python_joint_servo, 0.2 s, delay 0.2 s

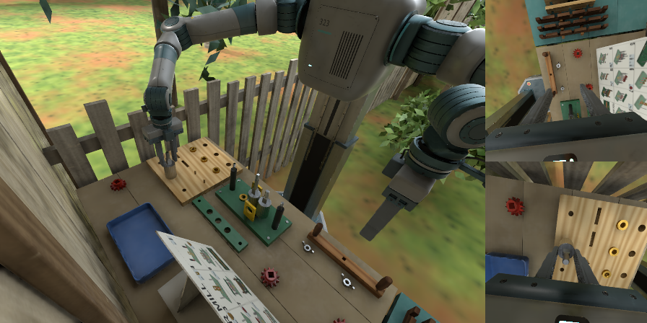R joints 71 46 -97 95 -106 71 -38, 595 -295 85, 0 0 -100, -100 0 0, 40. L joints 87 72 -88 129 88 -89 -33, 448 368 295, 0 0 -100, 100 0 0, 70. Torso joints 876. Base. Camera 869 351 683, -55 -51 -66, -73 68 9
right.servo_j([1.247, 0.806, -1.690, 1.661, -1.844, 1.245, -0.656])
right.gripper.move(0.040)
left.servo_j([1.514, 1.250, -1.539, 2.256, 1.544, -1.561, -0.568])
left.gripper.move(0.070)
torso.move(0.876)
base.move(0.000, 0.000, 0.000)

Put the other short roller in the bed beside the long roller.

right.servo_j([1.266, 0.806, -1.712, 1.665, -1.833, 1.236, -0.652])
right.gripper.move(0.000)
left.servo_j([1.515, 1.250, -1.538, 2.256, 1.545, -1.561, -0.568])
